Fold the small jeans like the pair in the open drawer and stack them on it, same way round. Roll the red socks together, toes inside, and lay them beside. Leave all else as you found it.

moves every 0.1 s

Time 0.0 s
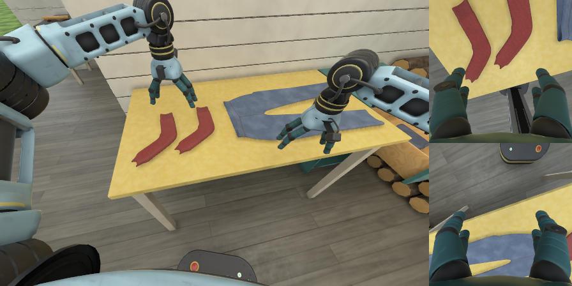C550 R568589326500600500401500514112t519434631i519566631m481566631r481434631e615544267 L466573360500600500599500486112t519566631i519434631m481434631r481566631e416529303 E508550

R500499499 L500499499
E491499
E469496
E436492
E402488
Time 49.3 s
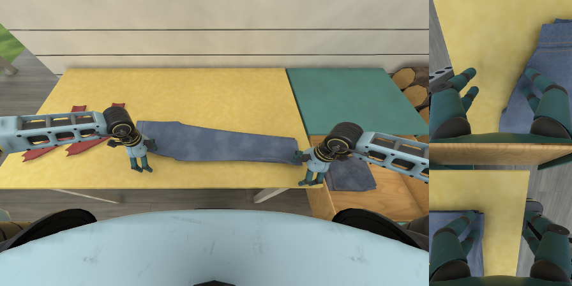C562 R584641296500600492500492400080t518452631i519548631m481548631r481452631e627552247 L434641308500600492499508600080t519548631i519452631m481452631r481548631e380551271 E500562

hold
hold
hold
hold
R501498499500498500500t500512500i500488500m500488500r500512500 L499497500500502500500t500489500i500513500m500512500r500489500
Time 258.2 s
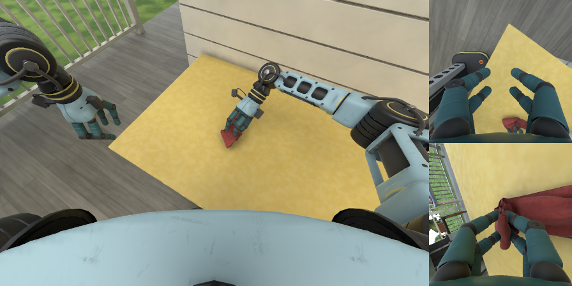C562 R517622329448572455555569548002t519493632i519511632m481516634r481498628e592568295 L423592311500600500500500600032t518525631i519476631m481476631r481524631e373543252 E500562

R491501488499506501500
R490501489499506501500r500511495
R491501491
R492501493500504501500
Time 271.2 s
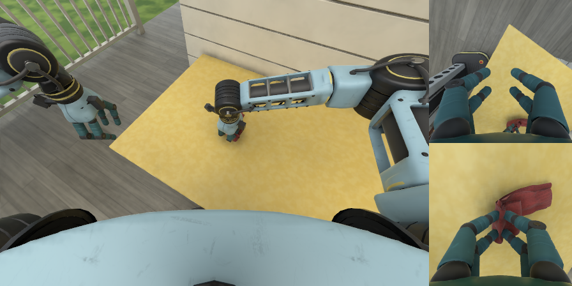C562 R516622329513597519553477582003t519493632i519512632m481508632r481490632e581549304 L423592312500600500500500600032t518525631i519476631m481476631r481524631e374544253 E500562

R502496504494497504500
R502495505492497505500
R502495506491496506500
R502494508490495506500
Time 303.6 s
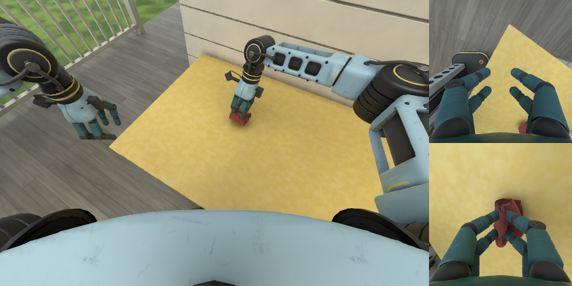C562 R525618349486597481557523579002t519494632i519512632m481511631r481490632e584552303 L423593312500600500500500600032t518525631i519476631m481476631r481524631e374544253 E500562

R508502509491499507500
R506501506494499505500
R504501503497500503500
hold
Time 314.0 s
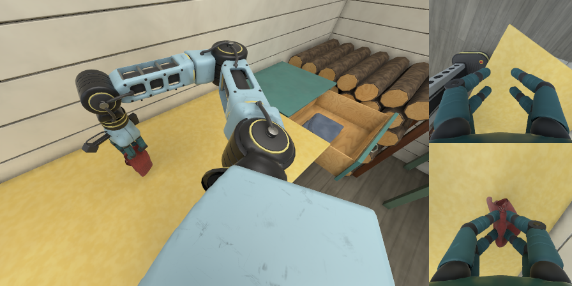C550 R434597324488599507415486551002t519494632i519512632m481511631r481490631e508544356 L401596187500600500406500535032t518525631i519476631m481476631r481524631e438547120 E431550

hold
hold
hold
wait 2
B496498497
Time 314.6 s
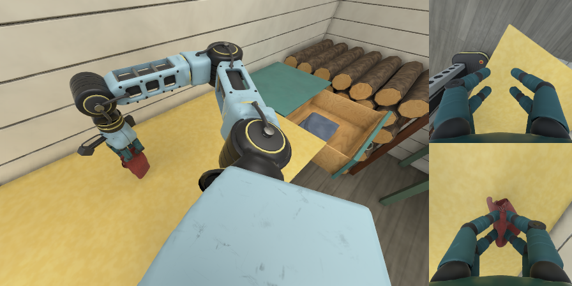C550 R433597323488599507415486550002t519494632i519512632m481511631r481490631e506544356 L401596185500600500406500534032t518525631i519476631m481476631r481524631e439547119 E430550

B489493490
B480487481
B472482474
B464478467
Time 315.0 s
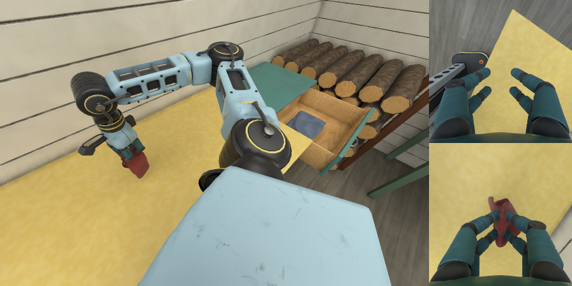C550 R434597323488599507415486550002t519494632i519512632m481511631r481490631e504544356 L402596186500600500406500534032t518525631i519476631m481476631r481524631e440547118 E430550

B457474461
B451471455
B446468450
B442466447
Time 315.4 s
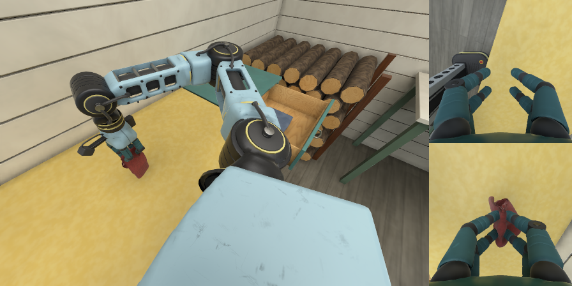C550 R434597323488599507415486550002t519494632i519512632m481511631r481490631e501544355 L402596185500600500406500534032t518525631i519476631m481476631r481524631e439547117 E430550

B439465445
B439465445
B440465445
B441466447
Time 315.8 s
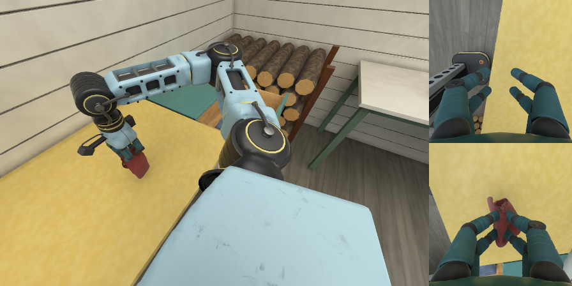C550 R433597323488599507415486550002t519494632i519512632m481511631r481490631e500544355 L401596185500600500406500534032t518525631i519476631m481476631r481524631e438547116 E430550

B444467449
B449470454
B455473459
B462477465
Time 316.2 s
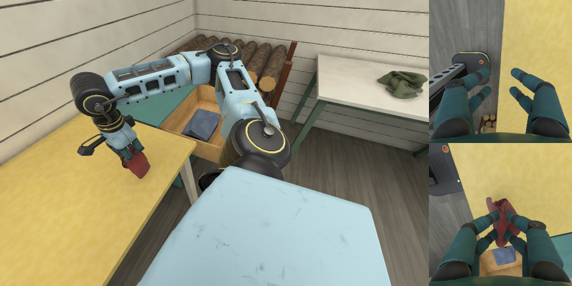C550 R433597323488599507415486550002t519494632i519513632m481511631r481490631e501544355 L401596185499600500406500534032t518525631i519476631m481476631r481524631e437547117 E430550

B469481471
B478486479
B486492487
hold
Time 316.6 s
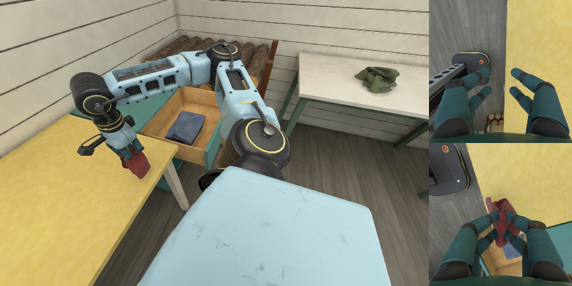C550 R433597323488599507415486550002t519494632i519513632m481511631r481490631e505544356 L401596185499600500406499534032t518525631i519476631m481476631r481524631e438547119 E430550

hold
hold
hold
hold
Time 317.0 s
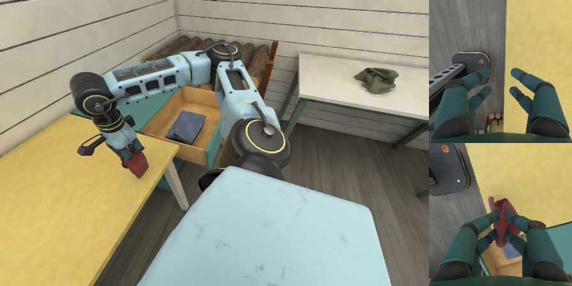C550 R433597323488599507415486550002t519494632i519512632m481511631r481490631e507544356 L401596186500600500406500534032t518525631i519476631m481476631r481524631e440547119 E430550

hold
hold
hold
hold
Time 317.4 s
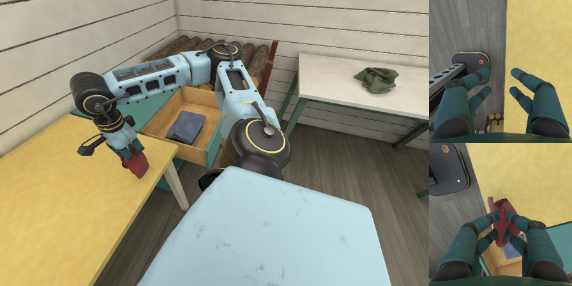C550 R433597323488599507415486550002t519494632i519512632m481511631r481490631e507544356 L401596186500600500406500534032t518525631i519476631m481476631r481524631e439547119 E430550

hold
hold
hold
hold
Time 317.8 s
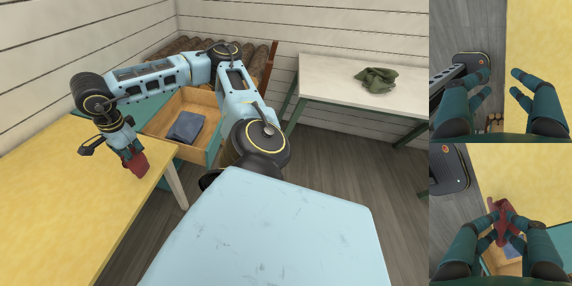C550 R433597323488599507415486550002t519494632i519512632m481511631r481490631e506544356 L401596185500600500406500534032t518525631i519476631m481476631r481524631e439547119 E430550

hold
hold
hold
hold
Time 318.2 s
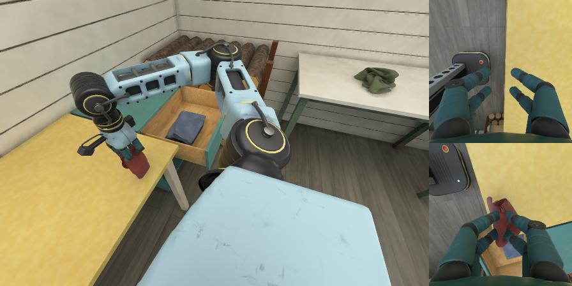C550 R433597323488599507415486550002t519494632i519512632m481511631r481490631e507544356 L401596185500600500406500534032t518525631i519476631m481476631r481524631e439547119 E430550

hold
hold
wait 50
B500497500
B500491500
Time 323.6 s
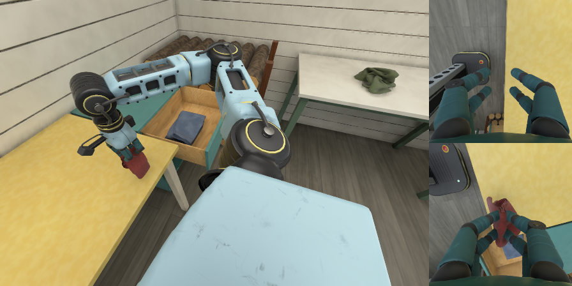C550 R433597323488599507415486550002t519494632i519512632m481511631r481490631e507544356 L401596186500600500406500534032t518525631i519476631m481476631r481524631e439547120 E430550

B500484500
B500476499
B501469499
B501463499
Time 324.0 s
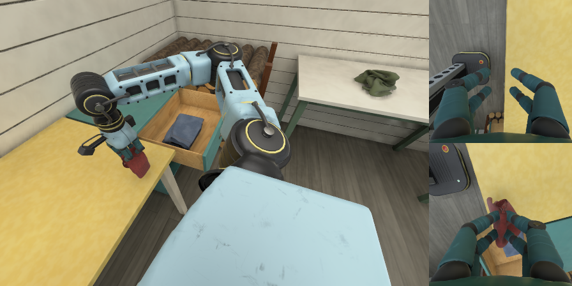C549 R433597323488599508415486550002t519494632i519512632m481511631r481490631e507545357 L401596186500600500406500534032t518525631i519476631m481476631r481524631e439547120 E430550

B501457499
B500451499
B501446499
B501441499
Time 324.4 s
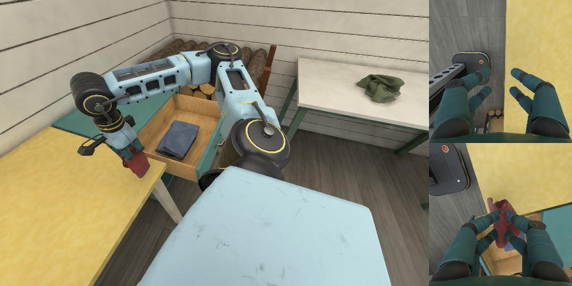C549 R433597323488599508415486550002t519494632i519512632m481511631r481490631e507545357 L401596186500600500406500534032t518525631i519476631m481476631r481524631e440547120 E430550

B501437499
B501433499
B501430499
B501428499
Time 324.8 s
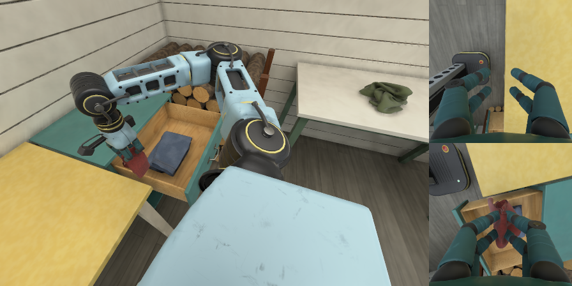C550 R433597323488599507415486550002t519494632i519512632m481511631r481490631e507544356 L401596186500600500406500534032t518525631i519476631m481476631r481524631e440547119 E430550

B501428498
B501427498
B501427498
B501427499
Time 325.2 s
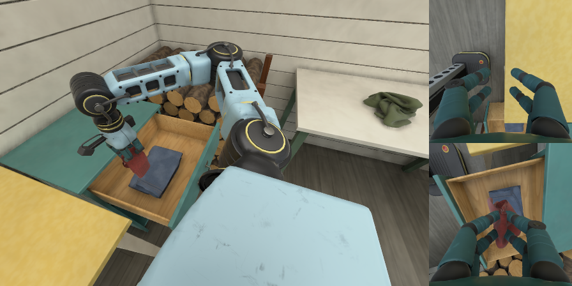C550 R433597323488599507415486550002t519494632i519512632m481511631r481490631e507544356 L401596185500600500406500534032t518525631i519476631m481476631r481524631e439547119 E430550

B501429499
B501432499
B500435498
B500438499
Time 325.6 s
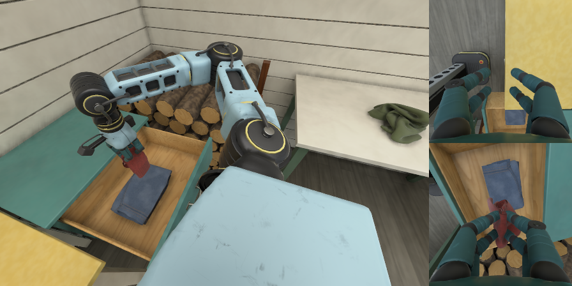C550 R433597323488599507415486550002t519494632i519512632m481511631r481490631e507544356 L401596185500600500406500534032t518525631i519476631m481476631r481524631e439547119 E430550

B501442499
B501447499
B501453499
B501459499
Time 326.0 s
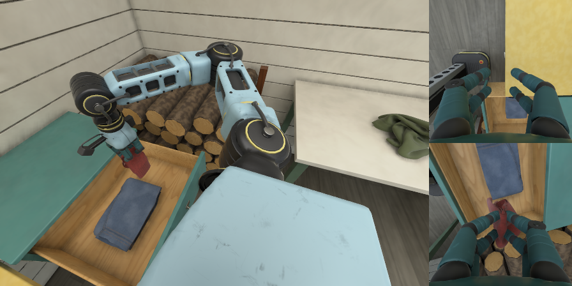C550 R433597322488599507415486550002t519494632i519512632m481511631r481490631e506544355 L401596185500600500406500534032t518525631i519476631m481476631r481524631e439547118 E430550

B501465499
B500472500
B500479500
B500486500
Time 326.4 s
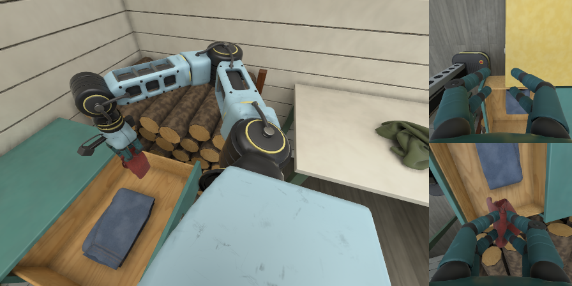C550 R433597322488599507415486550002t519494632i519512632m481511631r481490631e506544355 L401596185500600500406500534032t518525631i519476631m481476631r481524631e439547118 E430550

B500492500
hold
hold
hold
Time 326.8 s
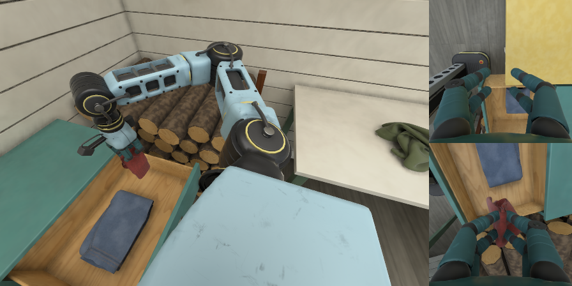C550 R433597323488599507415486550002t519494632i519512632m481511631r481490631e507544356 L401596185500600500406500534032t518525631i519476631m481476631r481524631e439547119 E430550

hold
hold
E512502
E538505
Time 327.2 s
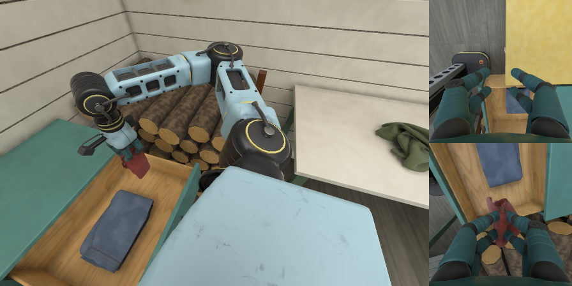C550 R434597323488599507415486551002t519494632i519512632m481511631r481490631e507544356 L401596186500600500406500535032t518525631i519476631m481476631r481524631e438547120 E430550

E572509
E603512
E620514
E620514
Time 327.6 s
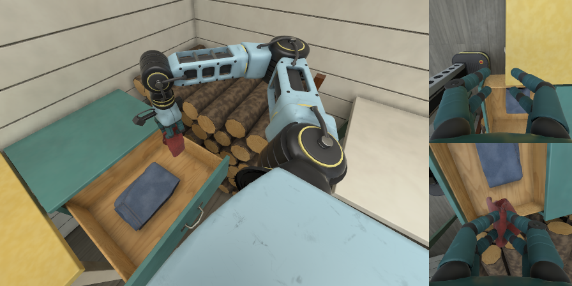C552 R471596341491599511438486578002t519494632i519512632m481511631r481490631e551544346 L391595225500600500425500566032t518525631i519476631m481476631r481524631e403546149 E451553

E601512
E567508
hold
hold
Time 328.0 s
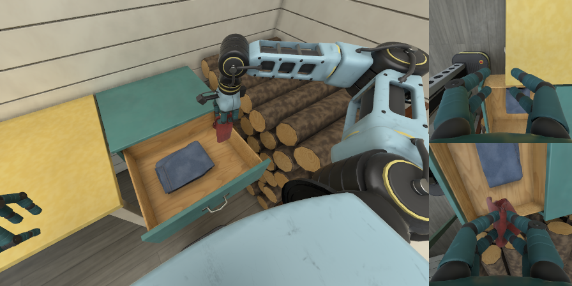C555 R510596345496599513469486594002t519494632i519512632m481511631r481490631e587543322 L396594263500600500452500588032t518525631i519476631m481476631r481524631e381546188 E471555

hold
hold
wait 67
R501501499 L501501499
R501505499e499506500 L501505499e500506501
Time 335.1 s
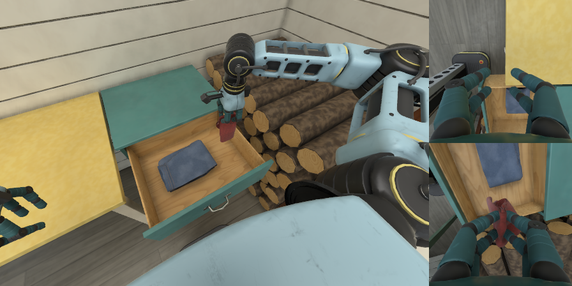C555 R512596345496599513470486594002t519494632i519512632m481511631r481490631e588543321 L396594265500600500453500588032t518525631i519476631m481476631r481524631e380545190 E472555

R501513499e499514500 L501513499e500513501
R500521499e499523501 L500521499e500523501
R500529500e499528501 L500529499e500528501
R500535500e499531501 L500535499e500530501
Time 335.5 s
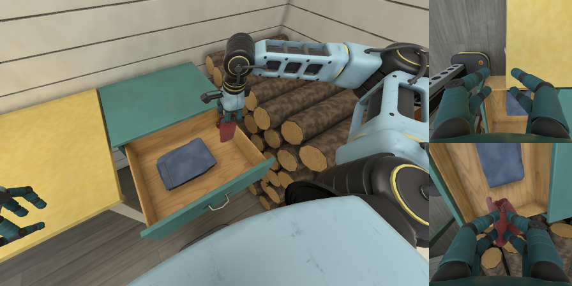C555 R512596345496599513470486594002t519494632i519512632m481511631r481490631e588543321 L396594265500600500453500588032t518525631i519476631m481476631r481524631e380545190 E472555

R501533499e500530500 L501533499e500529501
R501532499e500530500 L501532499e500529501
R501528499e500529500 L501529499e500529501
R500528499e499529501 L500528499e500530501
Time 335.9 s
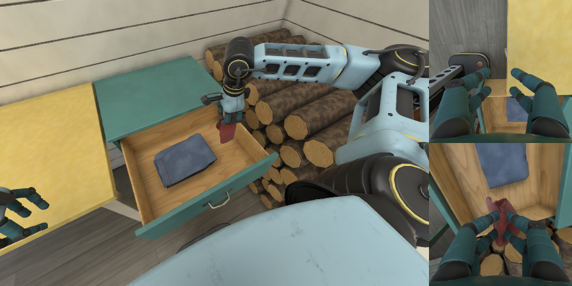C555 R512597345496599513470486594002t519494632i519513632m481511631r481490631e588543321 L396596265500600500453500588032t518525631i519476631m481476631r481524631e380546190 E472555

R500527499e499529501 L500527500e500529501
R500525499e499528501 L500525500e500528501
R501519499e500525500 L501519499e500525501
R501511499 L501511499
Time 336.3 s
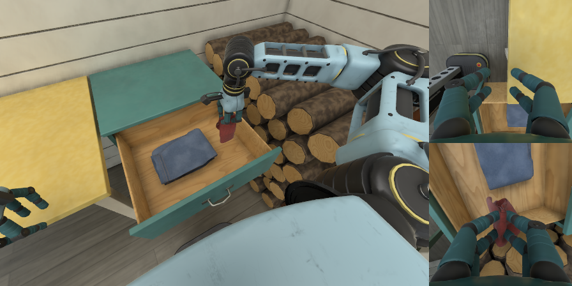C555 R512596345496599513470486594002t519494632i519513632m481511631r481490631e588543321 L396595265500600500453500588032t518525631i519476631m481476631r481524631e380546190 E472555

hold
hold
hold
hold
hold
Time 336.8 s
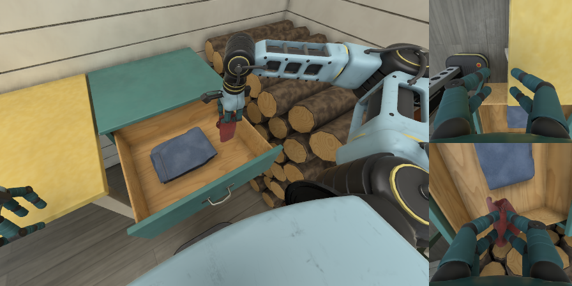C555 R512595345496599514470486594002t519494632i519513632m481511631r481490631e588543321 L396594265500600500453500588032t518525631i519476631m481476631r481524631e380545190 E472555

hold
hold
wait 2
R502504501501499501500
R503508502503499501500
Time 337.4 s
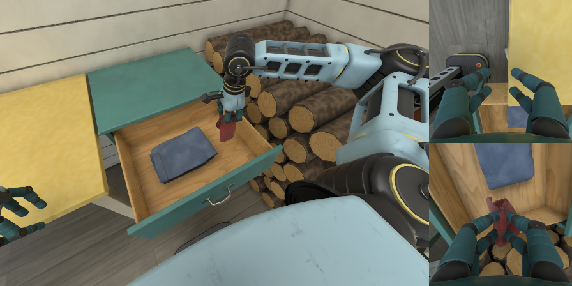C555 R512596346496599514470485594002t519494632i519513632m481511631r481490631e589543321 L396594265500600500453500588032t518525631i519476631m481476631r481524631e380545190 E472555

R505517505505498502500
R506523506507497502500
R507528507508496503500
R506530506508495503500
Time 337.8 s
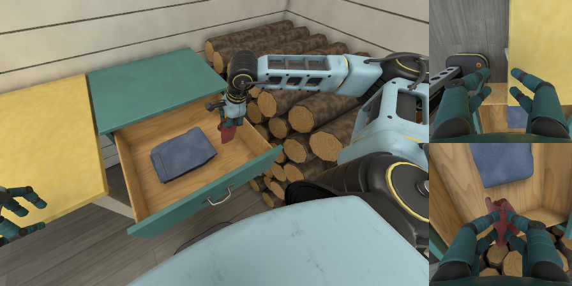C555 R514604348493597521467478592002t519494632i519513632m481511631r481490631e591546319 L396594265500600500453500588032t518525631i519476631m481476631r481524631e380545190 E472555

R505531505508495503500
R504531504508496503500
R503531503507497503500
R502531502507498503500
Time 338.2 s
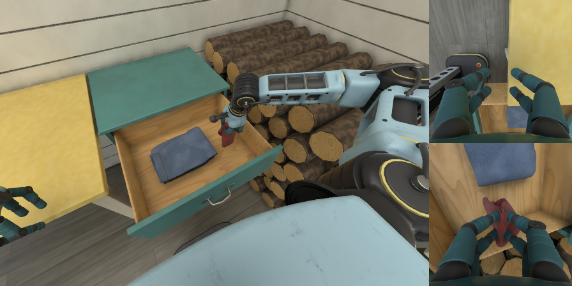C555 R515615350489595529464469588003t519494632i519513632m481511631r481490631e594549317 L396594265500600500453500588032t518525631i519476631m481476631r481524631e380545190 E472555

R501532501506498503500
R500531501506498503500
R500526501505498503500
R500518500
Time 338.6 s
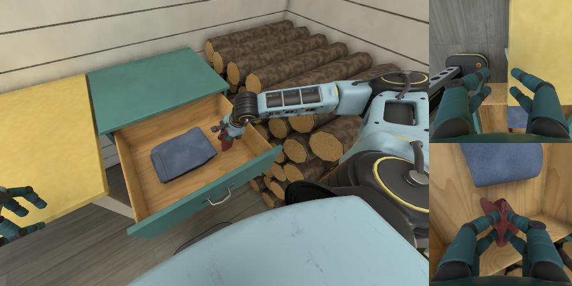C555 R514624351486593534463463585003t519494632i519513633m481511631r481490631e595552317 L396594265500600500453500588032t518525631i519476631m481476631r481524631e380545190 E472555

R501510499502499501500
hold
hold
hold
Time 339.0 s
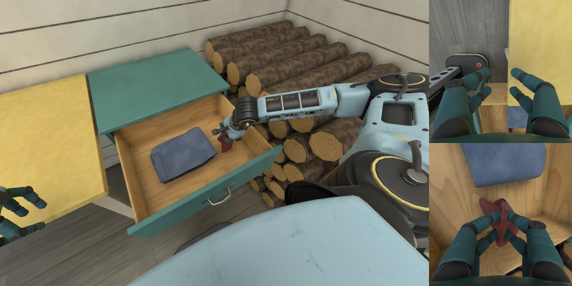C555 R515626351485592535463461584003t519494632i519513633m481511631r481490631e595553316 L396594265500600500453500588032t518525631i519476631m481476631r481524631e380545190 E472555

hold
hold
hold
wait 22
R501502500
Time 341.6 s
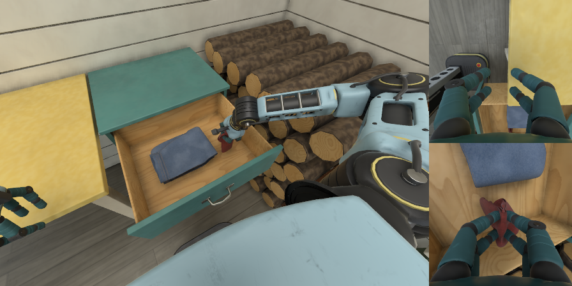C555 R515626351484592535463461584003t519494632i519513633m481511631r481490631e595553316 L396594265500600500453500588032t518525631i519476631m481476631r481524631e380545190 E472555

R501504500
R501506500
R502507499
R503508498
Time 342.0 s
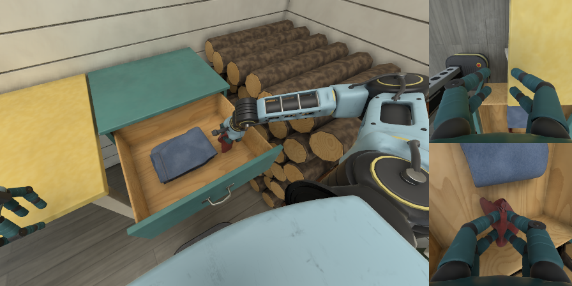C555 R515628351485592535463461584003t519494632i519513633m481511631r481490631e594553317 L396594265500600500453500588032t518525631i519476631m481476631r481524631e380545190 E472555

R504507496
R505506493
R507504490
R508503488
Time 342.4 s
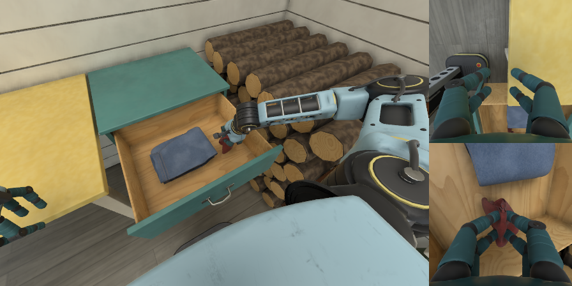C555 R516630349484592535462461584003t519494632i519513633m481511631r481490631e595554316 L396594265500600500453500588032t518525631i519476631m481476631r481524631e380545190 E472555

R508503487
R508503487
R508503487499500500500
R508503488
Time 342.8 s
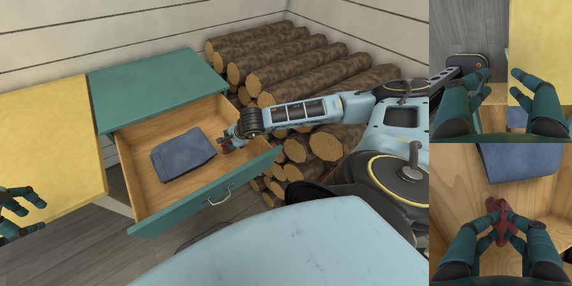C555 R519632345484592535463461584003t519494632i519513633m481511631r481490631e598554313 L396594265500600500453500588032t518525631i519476631m481476631r481524631e380545190 E472555

R507504489
R506505490499500499500
R506506491
R505507492498500499500
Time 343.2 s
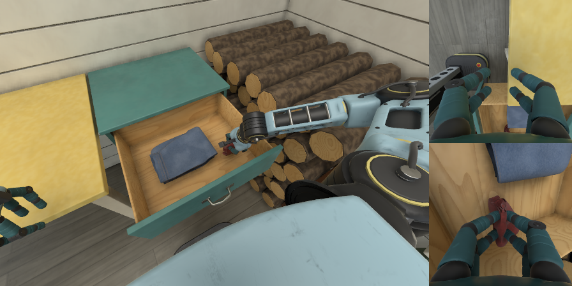C555 R521633342485593534462463585003t519494632i519513633m481511631r481490631e599555312 L396594265500600500453500588032t518525631i519476631m481476631r481524631e380545190 E472555

R504507493
R503506495
R502505496
hold
